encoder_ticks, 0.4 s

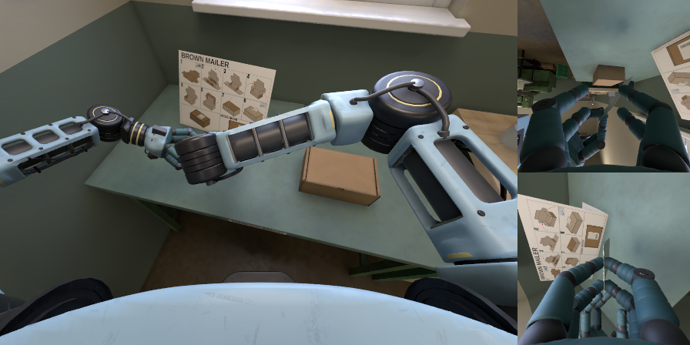R joints 93 0 -99 104 -132 93 107, 457 91 216, 71 0 -71, -71 1 -71, 0, tips 18 -5 131, 19 6 131, -19 6 130, -19 -6 130. L joints 77 69 -94 96 -33 58 -1, 464 178 183, -1 -87 -50, 100 -1 0, 40, tips 18 28 131, 19 -28 131, -19 -28 131, -19 28 131. Torso joints 723. Base. Head 0 57. Camera 124 2 609, 54 0 -84, 0 -100 0
3107,2048,924,3235,541,3110,3265,0,18,-5,131,19,6,131,-19,6,130,-19,-6,130,2925,2828,975,3138,1678,2712,2039,40,18,28,131,19,-28,131,-19,-28,131,-19,28,131,723,0,0,2048,2047,2699

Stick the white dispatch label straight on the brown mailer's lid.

3108,2062,924,3248,539,3107,3266,0,18,3,126,19,-6,124,-19,-3,125,-19,4,126,2929,2822,974,3141,1672,2706,2050,40,18,28,131,19,-28,131,-19,-27,131,-19,28,131,723,3,-17,2039,2048,2699
